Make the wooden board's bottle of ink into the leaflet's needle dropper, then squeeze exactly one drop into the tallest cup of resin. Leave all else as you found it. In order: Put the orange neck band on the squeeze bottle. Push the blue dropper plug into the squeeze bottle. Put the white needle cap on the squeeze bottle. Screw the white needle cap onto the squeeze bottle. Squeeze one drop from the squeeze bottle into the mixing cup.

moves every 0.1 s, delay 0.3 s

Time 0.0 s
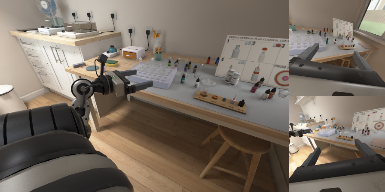C535 R586551269487507599599493514110e561606189 L499555361585507553553499415110e446605285 E552535

hold
R500498500 L500499500
R500494500e500494500 L500495500e500494500
R500489500e499488499 L500489500e500488499
R500484500e498483499 L500483500e500483499
R500480500e500480500 L500480500e500480500
R500475500e503478501 L500475500e499478503
R500473500e505477502 L500473500e498477506
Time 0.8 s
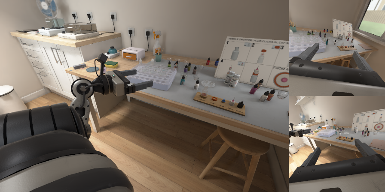C535 R586551269487507599599493514110e561606189 L499555361585507553553499415110e446605285 E552535

R500476500e503478501 L500476500e499478503
R500479500e500479500 L500479500e500479500
R500480500e499480500 L500480500e501480499
R500481500e498480500 L500481500e501480499
R500480500e499480500 L500480500e500480499
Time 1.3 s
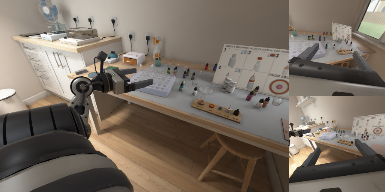C535 R586549269487507599599493514110e563606189 L499553362585507553553499415110e445606287 E552535

R500479500e500479500 L500479500e500479500
R500479500e500479500 L500478500e500479500
R500479500e500479500 L500479500e500479500
R500479500e500479500 L500479500e500479500
R500480500e500479499 L500480500e500479499
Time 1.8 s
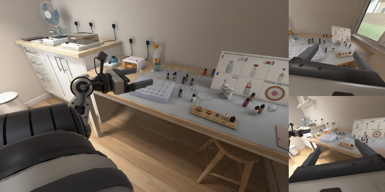C535 R586549269487507599599493514110e562605189 L499553362585507553553499415110e445605287 E552535

R500480500e500479499 L500480500e500479499
R500480500e500479500 L500480500e500480499
R500479500e500480501 L500479500e500480500
R500480500e499480500 L500480500e500480499
R500481500e498480499 L500481500e501480498
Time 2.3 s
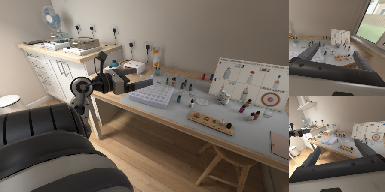C535 R586549269487507599599493514110e562605189 L499553362585507553553499415110e445605287 E552535

R500484500e495481498 L500484500e502481495
R500489500e495485498 L500489500e502485495
R500494500e497492499 L500494500e501492497
R500498500 Le500498500
L500500500
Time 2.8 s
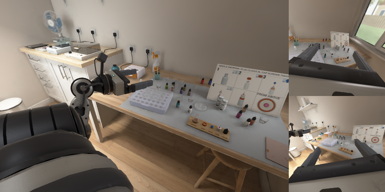C535 R586551269487507599599493514110e561606189 L499555362585507553553499415110e446605285 E552535

hold
hold
hold
B500500505
B500500518
B500500536
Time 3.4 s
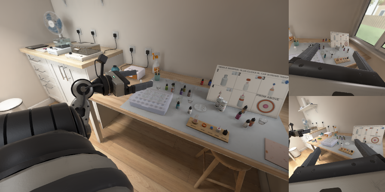C535 R586551269487507599599493514110e561606189 L499555361585507553553499415110e446605285 E552535

R499500501 L499500500 B500500551
B500500561
L499500500 B500500565
B500500564
B500500557
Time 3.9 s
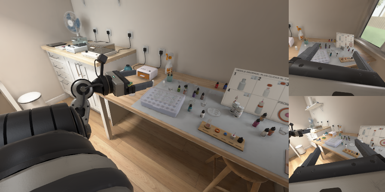C535 R586551269487507599599493514110e560606189 L499555361585507553553499415110e446605285 E552535

B500500545
B500500529
L501499500 B501500512
R501500499 L502499500 B506500500
L502500500 B516500494
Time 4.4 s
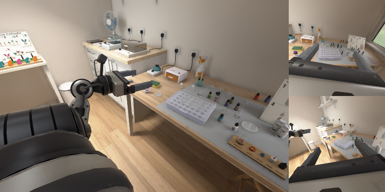C535 R586551269487507599599493514110e561606189 L499555361585507553553499415110e446605285 E552535

B528500491
B538500488
R501500501 B547499485
B555499483
B561499481
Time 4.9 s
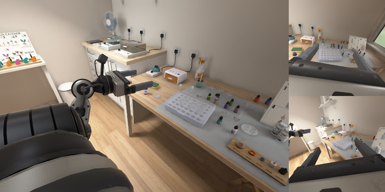C535 R586551269487507599599493514110e559606188 L500555361585507553553499415110e444605284 E552535

B564499480
L501500500 B565499479
R500500499 B565499480
B562499481
B556499482
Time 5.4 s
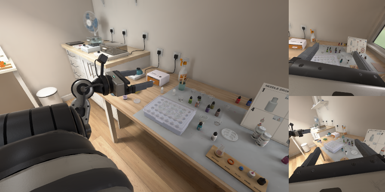C535 R586551269487507599599493514110e561606189 L500555361585507553553499415110e446605285 E552535

L498499499 B549499484
L498499499 B541499487
B532499490
B521500493
B509500497
